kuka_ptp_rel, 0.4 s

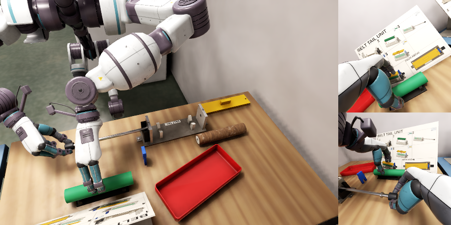R joints 100 56 -67 123 59 -49 79, 705 -54 63, -4 64 -76, 100 6 0, 9, tips 22 37 153, 24 77 155, 9 55 80. L joints -36 147 69 106 51 -66 89, 853 48 102, 21 1 -98, -98 -5 -21, 82, tips 21 -7 153, 29 -109 155, 5 -109 155. Torso joints 289. Base. Camera 1180 176 717, -63 19 -75, 25 97 3

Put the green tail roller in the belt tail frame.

R: PTP_REL {A1 0.00, A2 0.07, A3 0.01, A4 -0.06, A5 0.13, A6 0.11, A7 -0.11}
R: GRIP(0.0)
L: PTP_REL {A1 -1.91, A2 0.16, A3 1.13, A4 -0.34, A5 -1.35, A6 -0.63, A7 -0.06}
L: GRIP(82.0)
